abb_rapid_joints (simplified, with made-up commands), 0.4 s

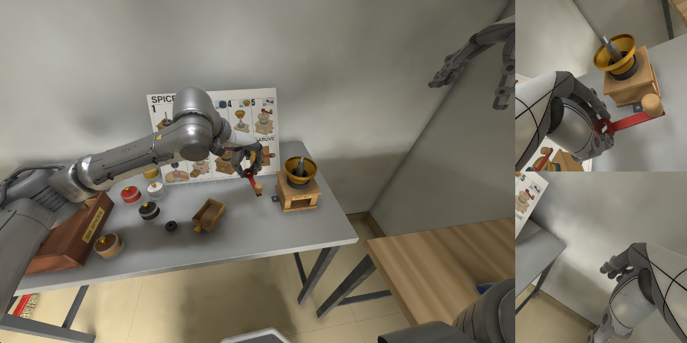R joints 84 120 -59 101 -70 76 -172, 442 -497 353, -1 0 -100, 100 0 -1, 104, tips 9 -10 133, 25 112 135, 7 113 135, -11 113 131. L joints 68 35 -53 122 67 -75 27, 540 -63 117, 0 0 -100, -39 92 0, 19, tips 16 -34 133, 26 -69 135, 5 -69 135, -11 -46 60. Torso joints 585. Base. Camera 136 -17 490, 72 -13 -68, -18 -98 0
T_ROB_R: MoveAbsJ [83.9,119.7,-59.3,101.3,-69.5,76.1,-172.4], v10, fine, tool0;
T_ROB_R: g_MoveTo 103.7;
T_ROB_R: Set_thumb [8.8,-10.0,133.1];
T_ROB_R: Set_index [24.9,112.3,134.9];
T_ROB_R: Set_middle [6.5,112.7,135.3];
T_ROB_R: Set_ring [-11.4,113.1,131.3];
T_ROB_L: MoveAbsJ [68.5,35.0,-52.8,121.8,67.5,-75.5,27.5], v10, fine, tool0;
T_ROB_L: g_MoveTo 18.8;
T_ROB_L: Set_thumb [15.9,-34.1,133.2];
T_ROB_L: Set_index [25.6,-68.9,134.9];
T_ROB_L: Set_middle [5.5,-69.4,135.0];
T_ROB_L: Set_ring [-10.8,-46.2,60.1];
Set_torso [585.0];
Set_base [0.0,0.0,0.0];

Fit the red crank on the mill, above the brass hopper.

T_ROB_R: Set_thumb [8.8,-9.9,133.1];
T_ROB_R: Set_ring [-11.4,113.0,131.4];
T_ROB_L: MoveAbsJ [73.4,33.9,-52.4,124.6,61.8,-85.2,48.7], v150, fine, tool0;
T_ROB_L: g_MoveTo 3.9;
T_ROB_L: Set_thumb [17.9,-69.1,117.2];
T_ROB_L: Set_index [22.7,-50.4,128.0];
T_ROB_L: Set_middle [5.5,-48.6,125.1];
T_ROB_L: Set_ring [-10.8,-46.2,60.0];
Set_base [0.1,0.0,0.0];
